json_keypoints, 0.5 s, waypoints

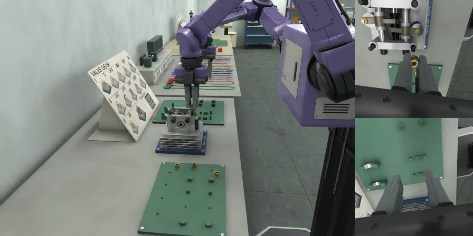R 406 -278 174, 0 -1 -100, -100 4 0, 40. L 437 39 162, -1 0 -100, -98 18 1, 12. Base. Camera 379 941 496, 11 -91 -39, -99 -11 -3
{"right": {"points": [406.6, -277.1, 293.8, 436.4, -279.0, 173.7, 376.5, -276.7, 173.8]}, "left": {"points": [437.3, 38.2, 282.4, 420.8, 41.5, 162.5, 452.5, 35.7, 162.3]}, "base": [0.0, 0.0, 0.000]}

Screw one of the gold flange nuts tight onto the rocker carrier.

{"right": {"points": [406.7, -276.4, 294.0, 436.5, -278.3, 173.9, 376.5, -276.0, 174.0]}, "left": {"points": [436.8, 27.3, 276.6, 423.6, 28.0, 156.5, 450.7, 26.7, 156.6]}}
